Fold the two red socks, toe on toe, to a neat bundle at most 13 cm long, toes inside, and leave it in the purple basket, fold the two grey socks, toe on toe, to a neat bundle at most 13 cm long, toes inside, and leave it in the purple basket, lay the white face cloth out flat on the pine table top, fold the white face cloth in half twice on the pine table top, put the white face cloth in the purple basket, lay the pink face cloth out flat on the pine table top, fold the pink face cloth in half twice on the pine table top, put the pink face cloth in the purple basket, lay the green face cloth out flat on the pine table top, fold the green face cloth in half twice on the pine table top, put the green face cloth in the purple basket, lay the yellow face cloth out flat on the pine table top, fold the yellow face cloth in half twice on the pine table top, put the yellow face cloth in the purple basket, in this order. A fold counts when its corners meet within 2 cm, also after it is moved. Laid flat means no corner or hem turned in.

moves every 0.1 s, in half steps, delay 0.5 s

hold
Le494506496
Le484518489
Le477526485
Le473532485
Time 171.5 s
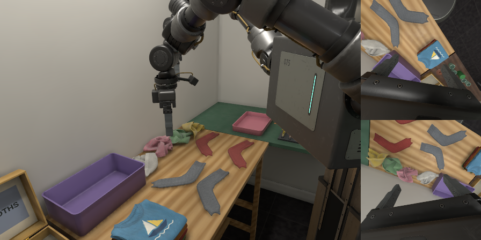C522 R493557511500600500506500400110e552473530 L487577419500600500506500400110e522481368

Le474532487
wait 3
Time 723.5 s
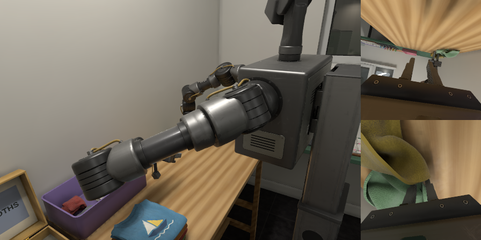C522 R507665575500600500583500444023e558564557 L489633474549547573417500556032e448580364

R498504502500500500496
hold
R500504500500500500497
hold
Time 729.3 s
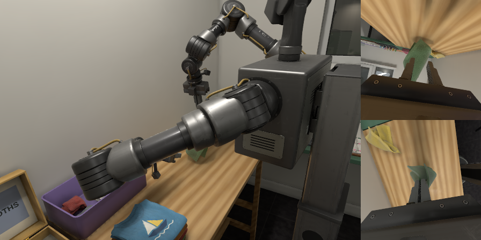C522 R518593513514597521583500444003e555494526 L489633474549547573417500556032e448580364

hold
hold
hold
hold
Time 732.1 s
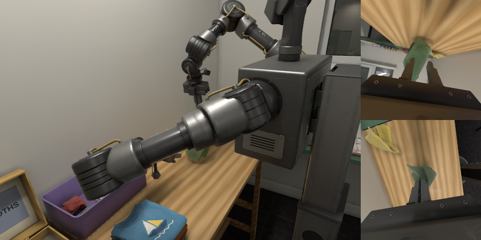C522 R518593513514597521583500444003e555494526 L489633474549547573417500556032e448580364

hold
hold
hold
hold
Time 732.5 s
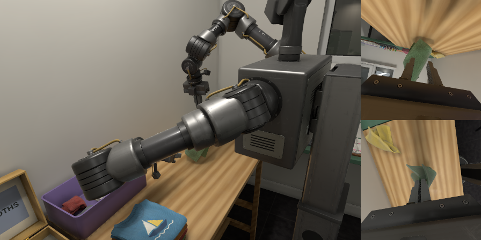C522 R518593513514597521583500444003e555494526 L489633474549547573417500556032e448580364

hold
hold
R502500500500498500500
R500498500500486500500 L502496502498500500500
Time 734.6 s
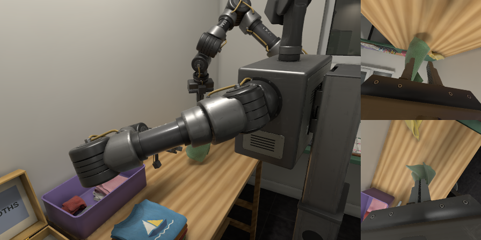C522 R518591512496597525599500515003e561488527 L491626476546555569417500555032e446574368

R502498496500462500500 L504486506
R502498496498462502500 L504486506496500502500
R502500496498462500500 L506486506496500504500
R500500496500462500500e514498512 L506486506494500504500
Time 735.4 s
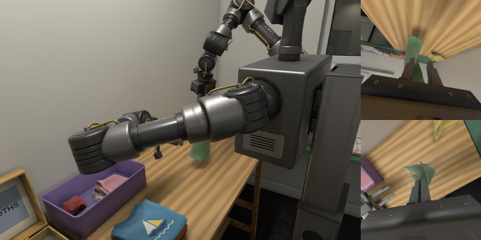C522 R518590510484597520578500563003e566487531 L492621478544561566417500555032e444569374

R500500496500462502500 L506484508494502504500
R500500496500462500500 L506484508494500504500
R500502496500464500500 L508482510494500504500
R500506496498466500500e511508516 L508482512494500504500
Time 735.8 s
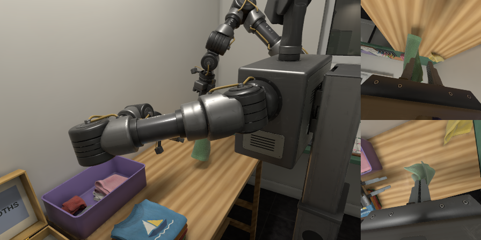C522 R518590509480597515559500581003e568487534 L493618480542565563417500555032e443566377

R500510496498466500500 L510480512494500504500
R502510496500466500500 L509478514494500506500
R502510496500466500500 L511480514494500506500e501468540
R500512498500468500500 L509484514492500504500e501470534
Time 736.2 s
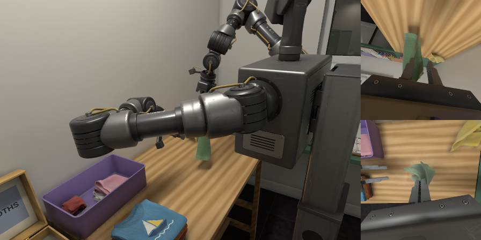C522 R518590508476597510536500593003e571489538 L494615481541568561417500556032e442562382

R500516498500478500500 L510490512e501476530
R500518498 L508496510e501488520
R500520500 L508498510e501494516
R500520500 L506498508e501502514
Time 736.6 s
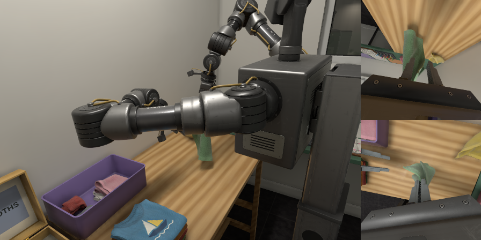C522 R519592507475597503514500599003e573491542 L496611484539572558417500556032e442558388

R500520500 L506498506
R502514500 L504498506
R500508500
hold
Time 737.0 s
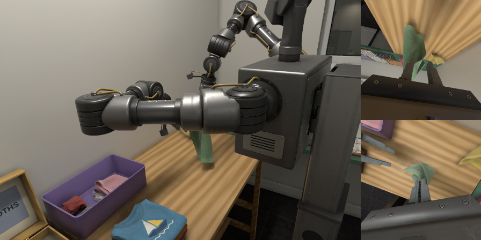C522 R519595507474597499498500600003e573494545 L498609487538574555417501556032e442553394

L502500500
hold
hold
hold
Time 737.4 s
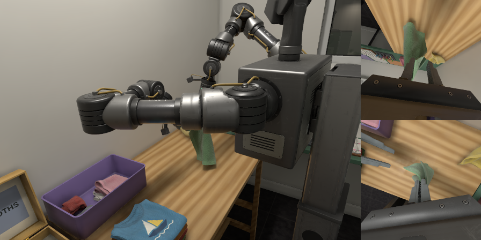C522 R519599507475597500498500600003e570496545 L499609488538574555417501556032e442553396

hold
hold
hold
hold
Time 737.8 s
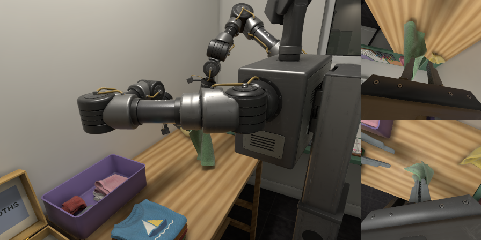C522 R519599507474597500498500600003e570496545 L499609488538574555417501556032e442553396

hold
hold
hold
hold
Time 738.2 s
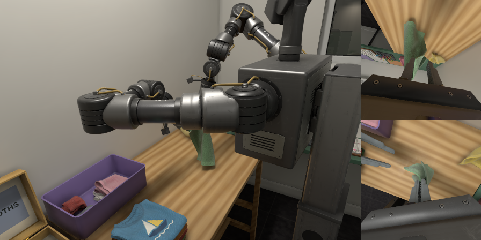C522 R519599507475597500498500600003e570496545 L499609488538574555417501556032e442553396

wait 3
L508502502504488504500
L516506505508474508500
L528510507512466510500
L532510509512466510497
L532512509512466510500
L528512511510468510500
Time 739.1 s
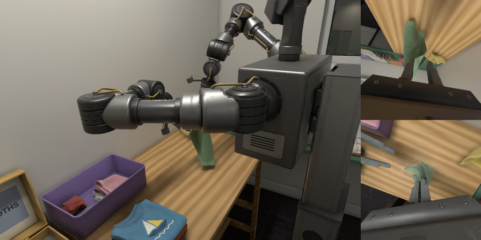C522 R519599507475597500498500600003e570496545 L499609488537574556417500555032e442553396

L519514517508480506500
L509518522
L503522522
L499522520500500500497
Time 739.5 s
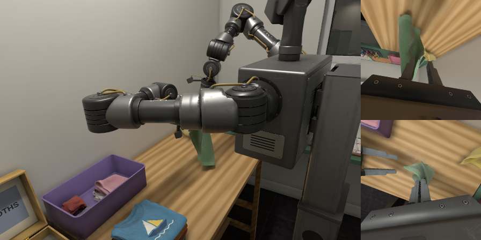C522 R519599507475597500498500600003e570496545 L504610490519572567407491536029e443555401

L499520520
L501518516
L502508510
hold
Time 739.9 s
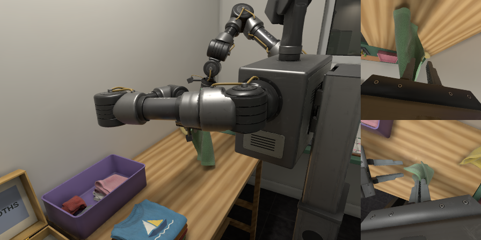C522 R519599507474597500498500600003e570496545 L507614493508569572404487524029e446557413

L500500500
hold
hold
hold
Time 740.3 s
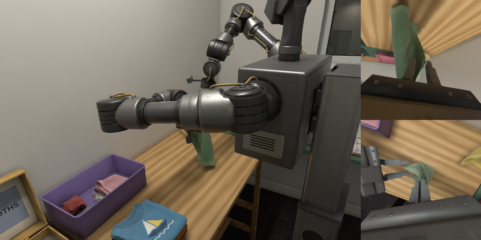C522 R519599507475597500498500600003e570496545 L507617497508569572404487524026e447562415

hold
hold
hold
hold
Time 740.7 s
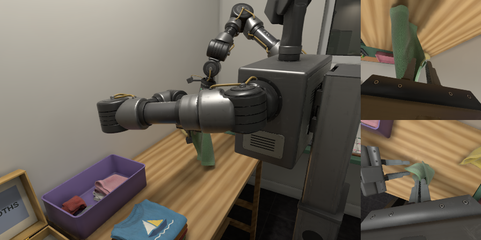C522 R518599507475597500498500600003e570496545 L507618497508569572404487524026e447562415

hold
hold
hold
hold
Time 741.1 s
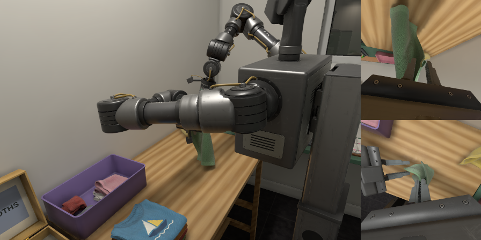C522 R519599507475597500498500600003e570496545 L507618497508569572404487524026e447562415

hold
hold
hold
hold
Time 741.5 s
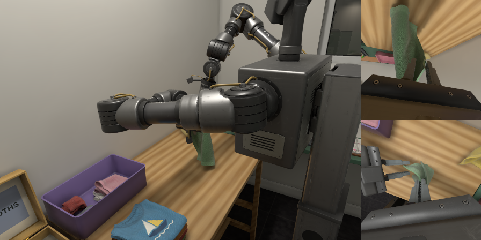C522 R519599507475597500498500600003e570496545 L507618497508569572404487524026e447562415

hold
hold
hold
L500500500500500500496
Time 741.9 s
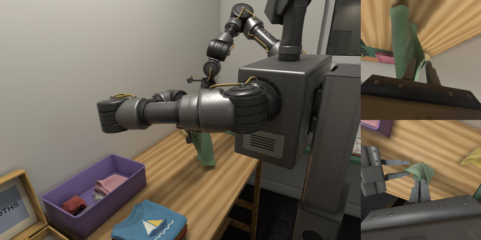C522 R519599507475597500498500600003e570496545 L507618497508569572404487524026e447562415

hold
hold
L500500500500500500496
hold
L500500500500500500496
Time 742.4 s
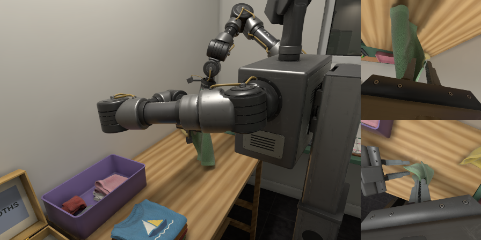C522 R519599507475597500498500600003e570496545 L507618497508569572404487524026e447562415

hold
L500500500500500500496
hold
L500500500500500500497
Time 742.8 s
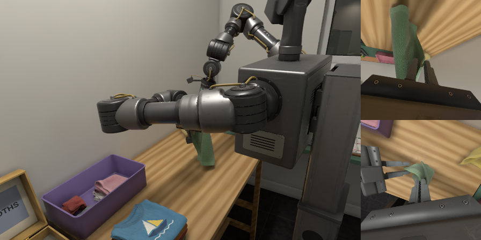C522 R519599507475597500498500600003e570496545 L507618497508569572404487524018e447562415

hold
L500498498500500500497
hold
hold
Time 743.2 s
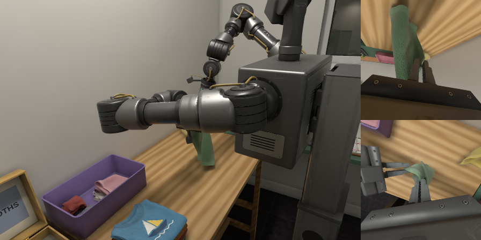C522 R519599507475597500498500600003e570496545 L507618497508569572404487524010e447563415

hold
hold
L500500500500500500506
R500500500500498502500 L500500500498500500500
